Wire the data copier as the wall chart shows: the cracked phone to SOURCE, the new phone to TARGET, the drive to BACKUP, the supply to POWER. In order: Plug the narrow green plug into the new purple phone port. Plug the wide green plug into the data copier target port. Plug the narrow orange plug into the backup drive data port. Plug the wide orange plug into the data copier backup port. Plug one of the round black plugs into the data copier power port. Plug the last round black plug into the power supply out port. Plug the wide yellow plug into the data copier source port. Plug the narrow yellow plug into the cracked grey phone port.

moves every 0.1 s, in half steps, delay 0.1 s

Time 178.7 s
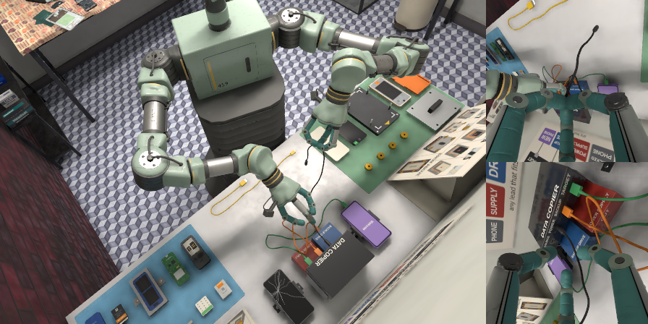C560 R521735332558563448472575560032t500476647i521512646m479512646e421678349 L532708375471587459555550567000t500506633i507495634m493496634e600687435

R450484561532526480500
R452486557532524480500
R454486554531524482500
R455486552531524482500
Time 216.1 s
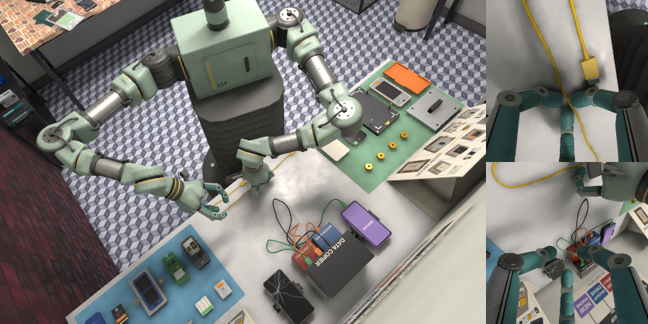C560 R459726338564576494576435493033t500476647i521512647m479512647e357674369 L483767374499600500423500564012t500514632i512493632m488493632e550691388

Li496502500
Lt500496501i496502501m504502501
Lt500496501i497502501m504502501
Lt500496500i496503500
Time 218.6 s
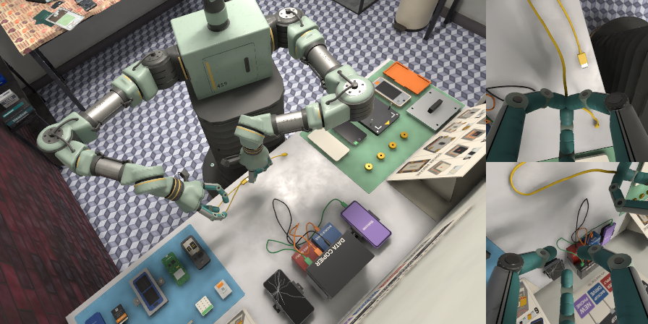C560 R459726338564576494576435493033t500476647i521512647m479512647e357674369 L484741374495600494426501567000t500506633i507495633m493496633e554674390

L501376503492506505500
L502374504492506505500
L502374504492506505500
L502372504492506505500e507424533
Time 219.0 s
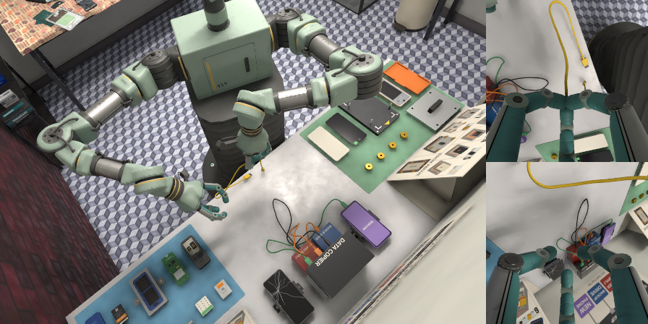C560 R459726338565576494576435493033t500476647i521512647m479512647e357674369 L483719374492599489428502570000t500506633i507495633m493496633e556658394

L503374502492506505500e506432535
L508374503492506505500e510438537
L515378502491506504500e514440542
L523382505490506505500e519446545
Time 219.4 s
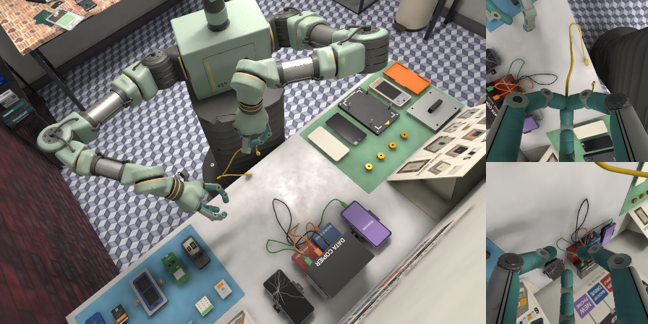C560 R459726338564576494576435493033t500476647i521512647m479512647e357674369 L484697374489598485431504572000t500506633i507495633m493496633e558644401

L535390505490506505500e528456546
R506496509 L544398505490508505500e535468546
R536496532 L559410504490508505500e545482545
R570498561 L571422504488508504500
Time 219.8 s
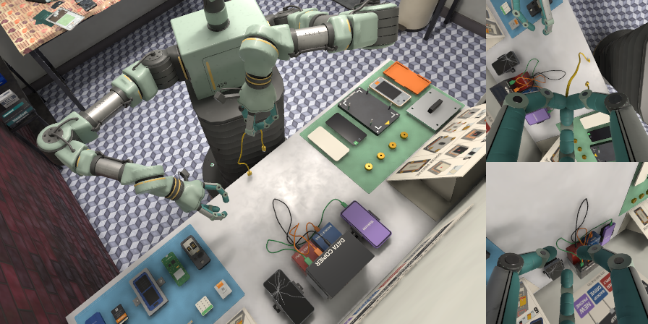C560 R459726338565576494576435493033t500476647i521512647m479512647e357674369 L490677374485597479434506575000t500506633i507495633m493496633e562635410

R595498582 L585434504487508506500
R604496587 L594444505485510505500
R602498589e598468451 L601458505485510505500
R601498588e607470451 L604468504486510503500
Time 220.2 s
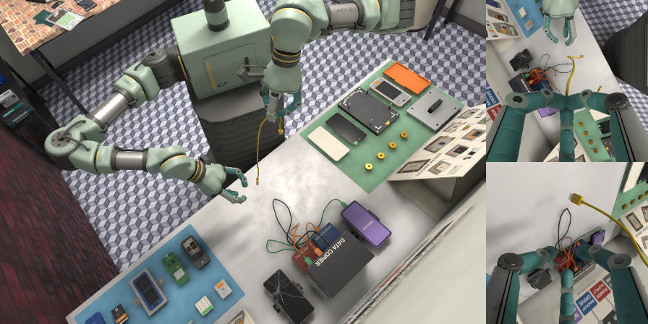C560 R475726352564576494576435494033t500476647i521512647m479512647e366670363 L505666374481594472438510578000t500506633i507495633m493496633e573635420

R601498588500500500500e615478452 L601478505488510504500
R597498585 L594484505489510502500
R588498577502500501500 L582490505489510502500
R571496564 L569494503489508502500
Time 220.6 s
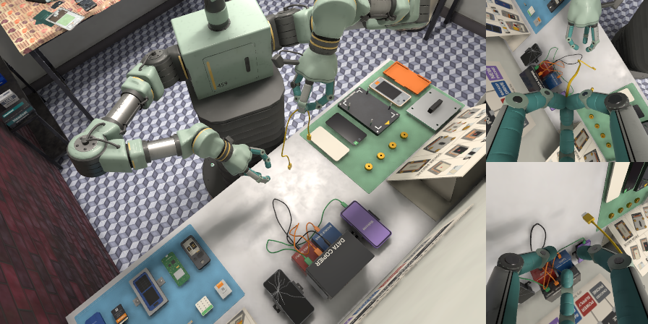C560 R493726367564577494576436494033t500476647i521512647m479512647e386666355 L523662374476591466443515581000t500506633i507495633m493496633e585641429

R543496541500500500500 L554494504489508502500
R518498521 L543494503489508502500e527536517
R501498506 L528494504490506501500e521534508
L518496502492506502500e516528505
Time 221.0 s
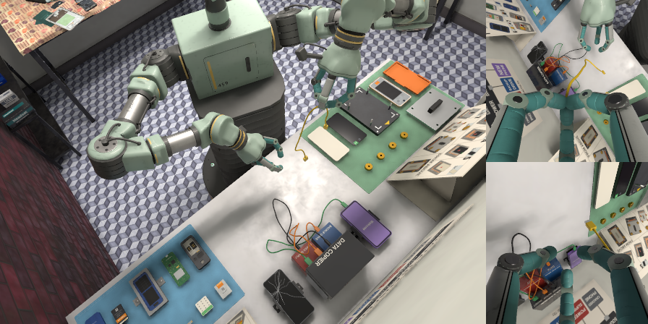C560 R501726374564577494577436494033t500476647i521512647m479512647e400664352 L533661375472588461447520582000t500506633i507495633m493496633e592647435

hold
L502498501497502501500
hold
hold
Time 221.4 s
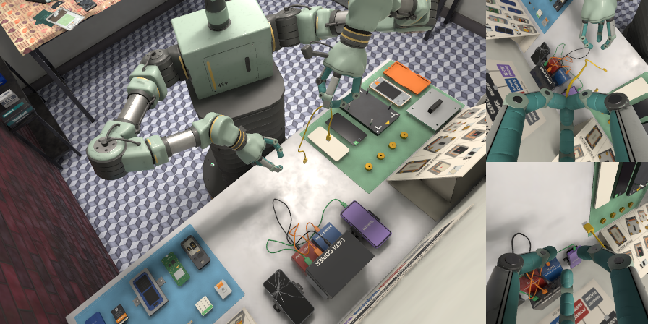C560 R501726374564577494577436494033t500476647i521512647m479512647e400664352 L535661375471587459448522583000t500506633i507495633m493496633e594651436

hold
hold
R497498501 L496498502
R496498500 L494498501
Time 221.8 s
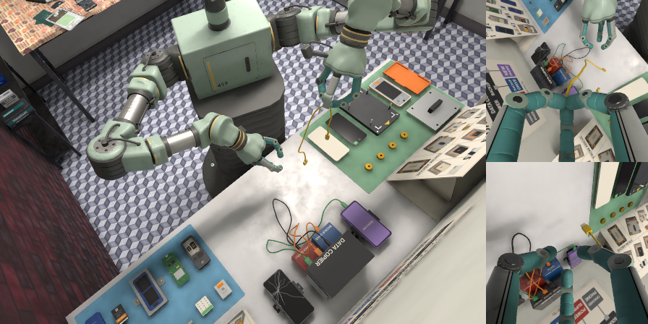C560 R501726374564577495577436494033t500476647i521512647m479512647e400665352 L535661375471587459448522583000t500506633i507495633m493496633e595651437

hold
L494496501
R496498502
hold
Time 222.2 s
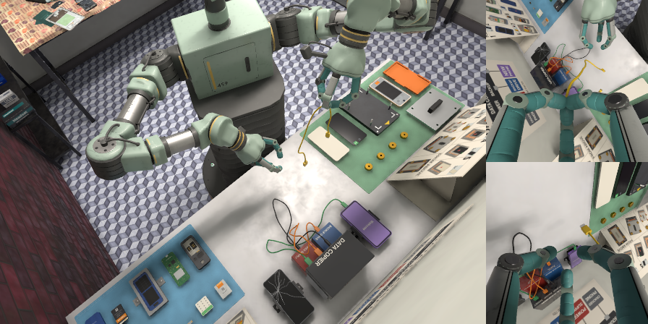C560 R501726373564577495577436494033t500476647i521512647m479512647e399665352 L534661374471587459448522583000t500506633i507495633m493496633e594651436

hold
hold
hold
hold
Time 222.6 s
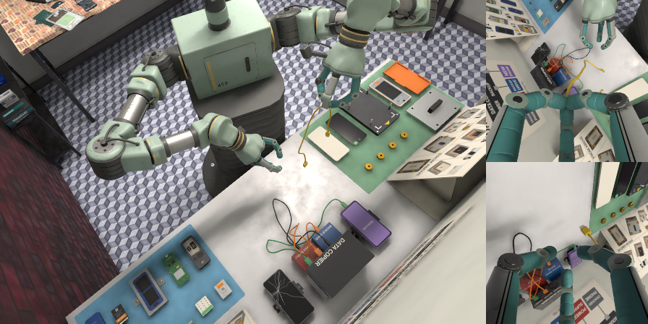C560 R500726373564577495577436494033t500476647i521512647m479512647e399665352 L534661374471587459448522583000t500506633i507495633m493496633e594650436

hold
hold
hold
hold
R510504511501514498500
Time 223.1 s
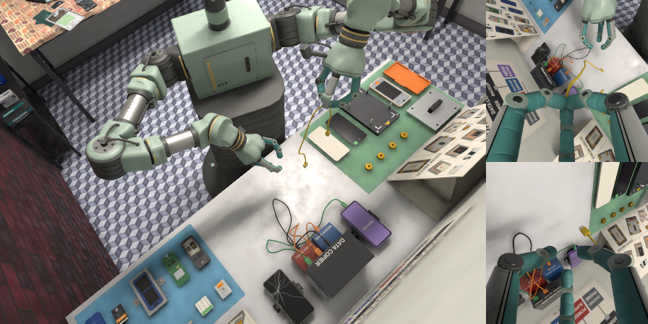C560 R500726373564577494577436494033t500476647i521512647m479512647e399665352 L534661374471587459448522583000t500506633i507495633m493496633e594650436

R522510521504528498500
R531514529505538496500
R534512529506540494500
R534512529506542494500
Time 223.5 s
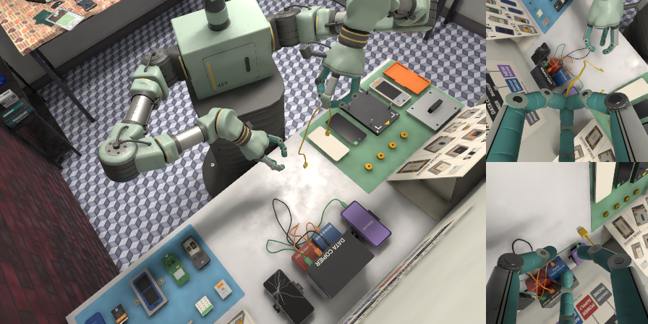C560 R504728376563576486574435480033t500476647i521512647m479512647e407666351 L534661374471587459448522583000t500506633i507495633m493496633e594650436

R534512529506542494500
R534512529503542495500
R534514529504542493500
R534514529506542494500
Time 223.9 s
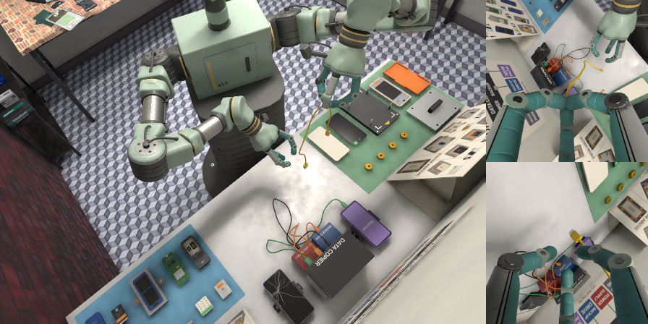C560 R511731380560575472564434460033t500476647i521512647m479512647e424668350 L534661374471587459448522583000t500506633i507495633m493496633e594650436

R534514524506540494500
R536516511505532496500
R535520496502524497500
R532520483
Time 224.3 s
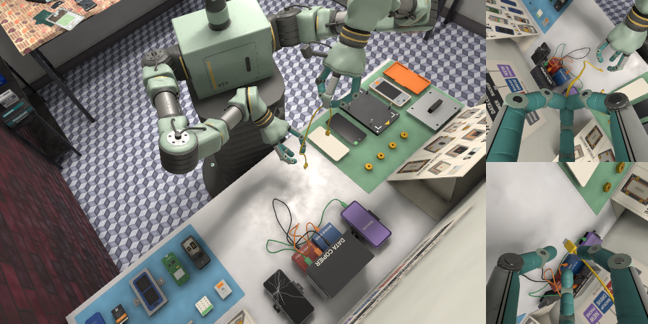C560 R517734383555574461551434445033t500476647i521512647m479512647e442667354 L534661375471587459448522583000t500506633i507495633m493496633e594650436

R528516478
R522510476
R519506481
R512502489
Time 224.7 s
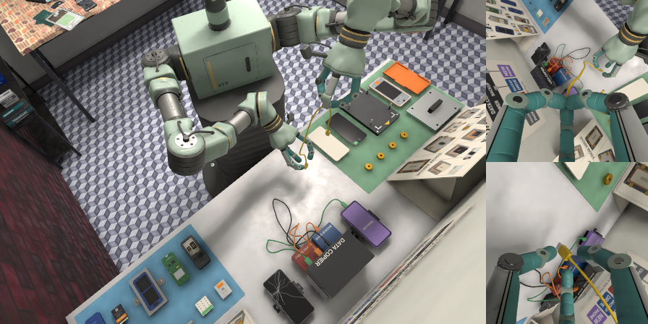C560 R523737379554574460549434443033t500476647i521512647m479512647e446671355 L534661374471587459448522583000t500506633i507495633m493496633e594650436

R505498496
hold
hold
hold
R497498498
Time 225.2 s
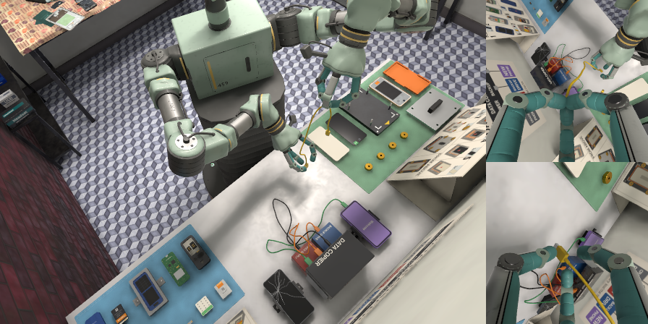C560 R524738378554574460549434443033t500476647i521512647m479512647e446672355 L534661375471587459448522583000t500506633i507495633m493496633e594650436

R497498493t500505500i495498500m504498500
Ri495497500
Rt500506500i495497500m504498500
Rt500506500i495497500m504497500
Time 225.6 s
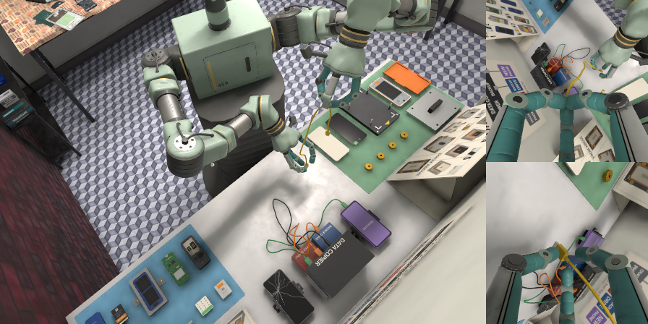C560 R524738377554574460549434443025t500480647i517510647m482511647e445673355 L534661374471587459448522583000t500506633i507495633m493496633e594650436

Rt500505500i495497500m504497500
Rt500505500i495497500m504497500
Rt500505500i494497500m505498500
Rt500505500i494497499m505498500
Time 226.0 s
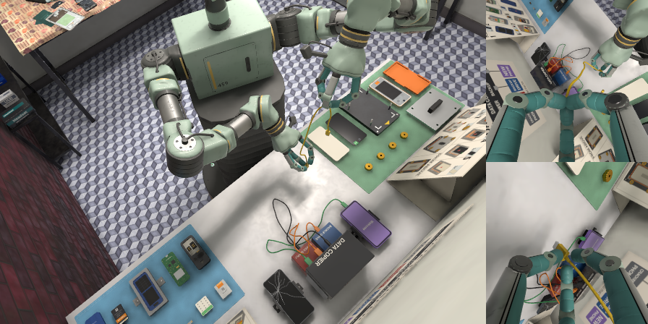C560 R524738377554574460549434443014t500486647i512507647m486508647e445673354 L534661375471587459448522583000t500506633i507495633m493496633e594650436

Rt500505500i494497499m505498500
Rt500506500i494497500m505497500
Rt500506500i495497500m505497500
Rt500501499i495497499m505497499
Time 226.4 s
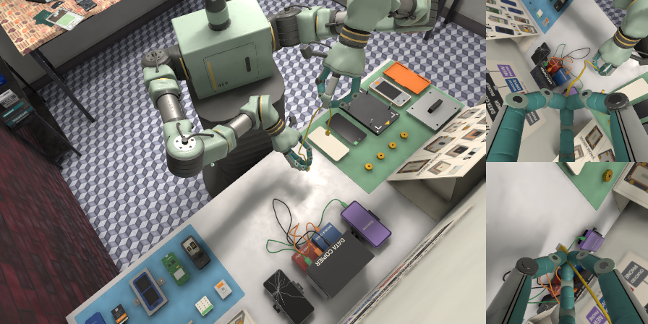C560 R524738377554574460549434443003t500492647i507504648m490506647e445673354 L534661374471587459448522583000t500506633i507495633m493496633e594650436

Ri493496499m507496499
Rt500499499i493496498m507496498
Rm508496498
Rt500502499i494497497m506498497
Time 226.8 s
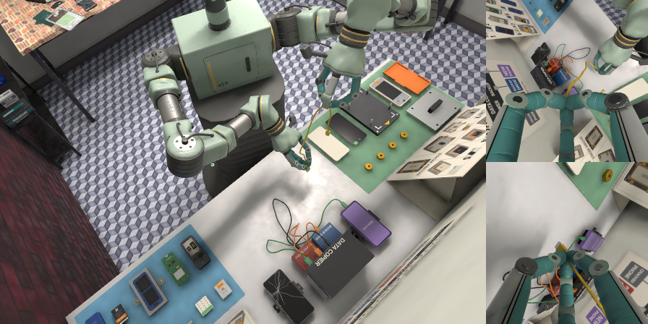C560 R524738377554574460549434443001t500490647i506502649m491504649e445673354 L534661375471587459448522583000t500506633i507495633m493496633e594650436

Rt500510496i485493491m514493492
Rt500516491i476488483m522489484
R497496501499498502500 L496498502t500488491i485509487m515509487
R497496501491488504500t500509495i484492490m515493491 L496500502i484510486m516509486
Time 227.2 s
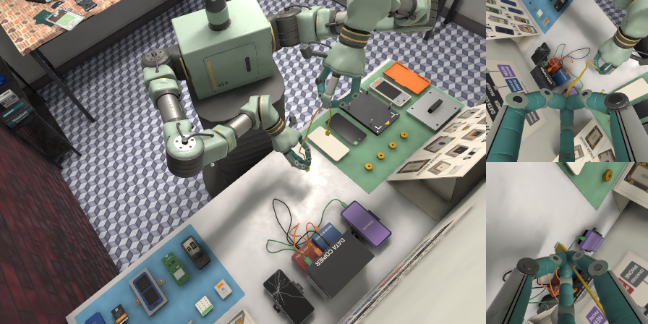C560 R524738377554574460549434443000t500492647i505502648m493503648e445673354 L534661375471587459448522583000t500506633i507495633m493496633e594650436

R496496500481476507500t500505497i488494493m511495494 L498502503
R494498501475468510500 L498506503
R494498498473466513500 L498508506
R493496500471466515500 L498512506
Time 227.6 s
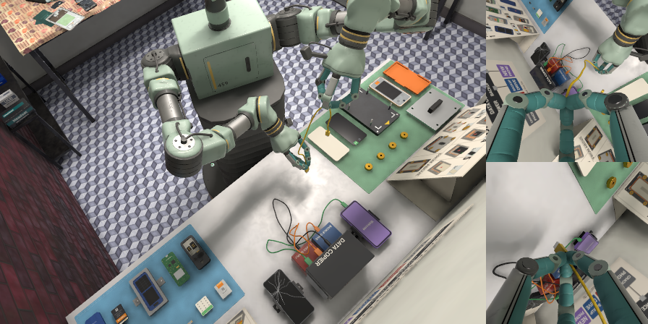C560 R524738377556572459559431459000t500492646i505501648m493502648e444672354 L534662375471587459448522583000t500506633i507495633m493495633e595651436

R492496497470466514500 L500516507
R490494496470468514500 L500520507
R489494495471468512500 L500522507
R489494495470468514500 L499526509
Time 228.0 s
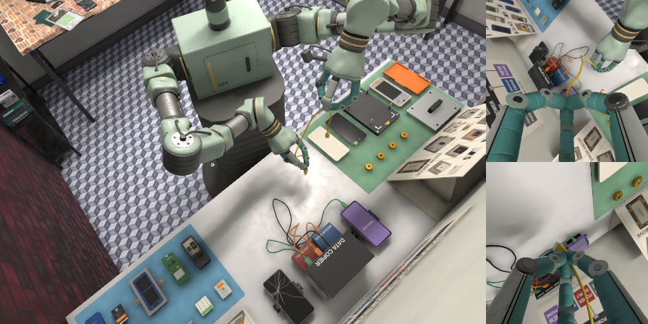C560 R523737376558570458571431485000t500492646i505501648m493502648e444669355 L535666376471587459448522583000t500506633i507495634m493495633e596653437

R487494494470468514500 L499528509
R487494494469470516500 L499530509
R485492493469470516500e495472504 L501530510
R485494493469470516500e495472504 L501530510
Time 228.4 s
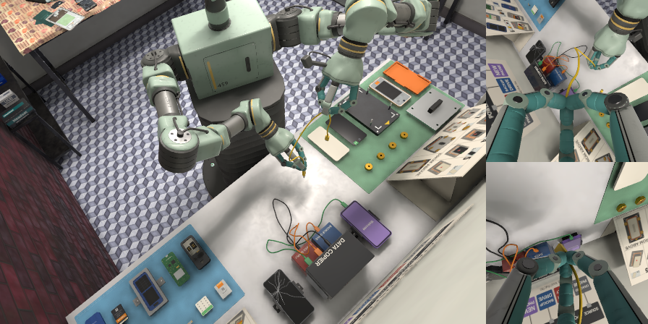C560 R521736374560567457577438512000t500492646i505501648m493502648e442666355 L535671377471586459448522583000t500506633i507495634m493495633e598656439

R486492491469470516500 L501530510
R485494490468472517500 L499530509
R485494490468474517500 L499530509
R486494489468474517500 L500530507
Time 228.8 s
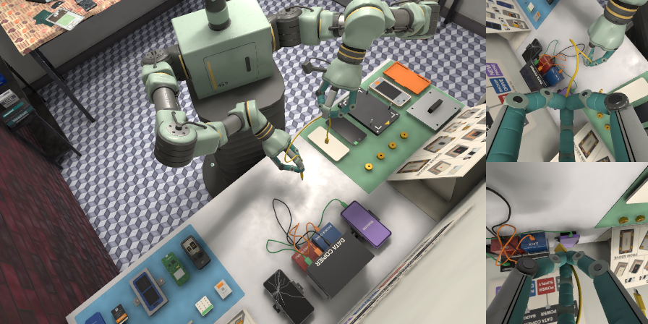C560 R519735372562564455579451538000t500492646i505501648m493502648e442661356 L536677378471587459448522583000t500506633i507495634m493495633e600660440

R488494485468472517500 L502530508
R491494480467472519500 L502532508
R493496477467474519500 L499530509
R497496475468476520500 L499530509
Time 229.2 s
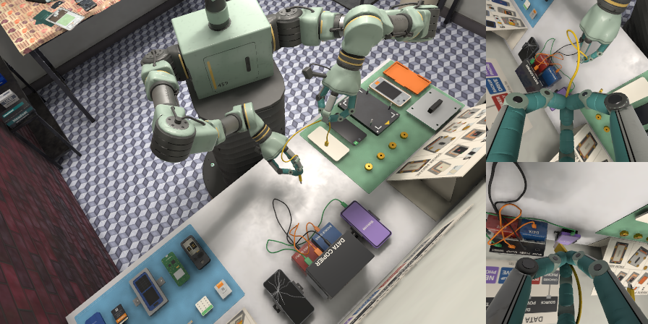C560 R517735369563562453575470559000t500492646i505501648m493502648e442657357 L536683380471586459448522583000t500506633i507495634m493495633e601664442

R498496473468476520500 L500530507e506530502
R500496469467476522500 L500532507
R503498469467476522500 L498530506
R505500465467476522500e502492504 L498530506
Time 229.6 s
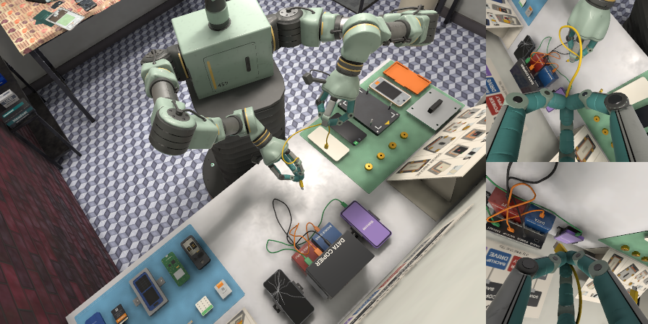C560 R518735364562560450567493574000t500492646i505501648m493502648e443652359 L537689381471586459448522583000t500506633i507495634m493495633e603669443

R505502465467476522500e497504498 L500530507
R506504464467476522500e489516491 L500530507
R509506463467476522500e488530485 L498530506
R510508461468478525500e490528486 L498530506
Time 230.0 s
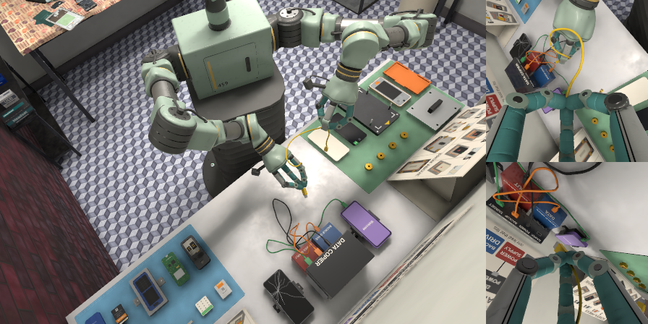C560 R519735357562558447554517582000t500492646i505501648m493502648e443651359 L537695381471586459448522583000t500506633i507495634m493495633e604673445

R513508461468478525500e494530487 L498530506
R512510463468478525500e496532488 L500532507
R514510464468478525500e496532488 L498530506
R516510463470480526500e503528492 L500532504
